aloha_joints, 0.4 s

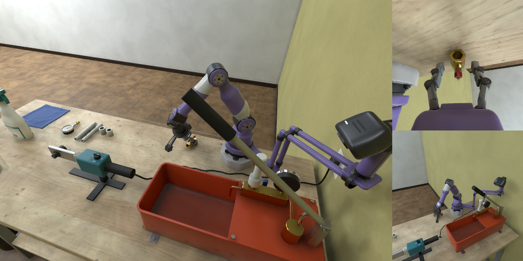R joints 19 26 121 33 51 114, 156 -157 34, -46 -20 -86, 41 -91 0, 54. Camera 471 497 684, -36 -69 -63, -89 45 2
[0.326, 0.457, 2.113, 0.576, 0.893, 1.995, 0.66]

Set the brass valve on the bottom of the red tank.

[0.349, 0.489, 2.139, 0.543, 0.830, 2.020, 0.66]
